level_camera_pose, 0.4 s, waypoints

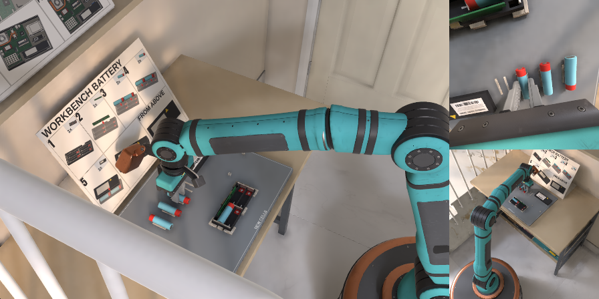R -128 1091 771, 0 100 0, -47 0 -88, 17. Camera 1940, 0 76 65, 100 0 0
R468773443500600500453500412017

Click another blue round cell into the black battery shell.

R470768443501600501459501409000
